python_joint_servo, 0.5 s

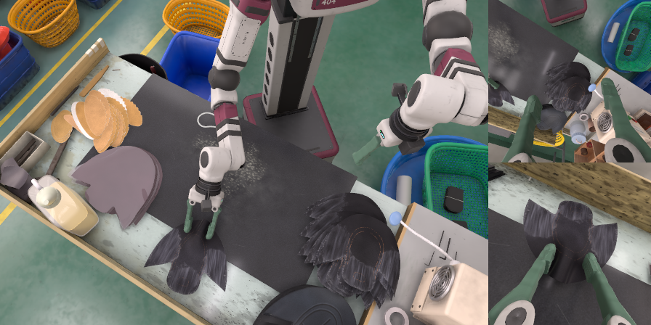R joints 11 26 70 -6 -39 -137, 520 -500 24, 67 -41 -62, -52 -85 0, 48. L joints 91 -5 31 -162 115 -149, 519 -60 309, 0 0 -100, 0 100 0, 100. Torso joints 736. Camera 737 -430 993, -36 10 -93, 25 97 0
right.servo_j([0.195, 0.455, 1.224, -0.113, -0.685, -2.388])
right.gripper.move(0.048)
left.servo_j([1.591, -0.086, 0.549, -2.826, 2.003, -2.603])
left.gripper.move(0.100)
torso.move(0.736)

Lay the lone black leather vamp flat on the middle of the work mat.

right.servo_j([0.214, 0.451, 1.153, -0.086, -0.653, -2.403])
right.gripper.move(0.029)
left.servo_j([1.589, -0.085, 0.552, -2.826, 2.004, -2.603])
torso.move(0.735)
